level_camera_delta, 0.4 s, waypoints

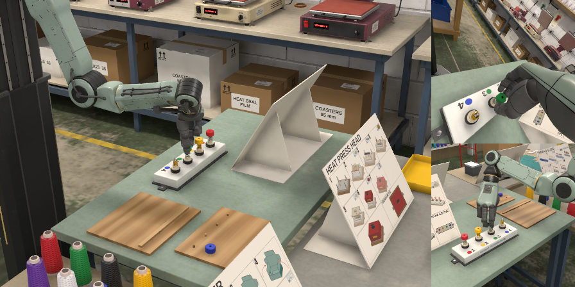R -108 887 1827, 0 100 0, -1 0 100, 31, tips 20 31 149, 31 81 150, 8 81 150, -14 48 80. Base. Camera 988, -1 43 90, 100 2 0

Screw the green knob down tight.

R500501501500500500476t500508500i500494500m500494500r500500500 B500500500
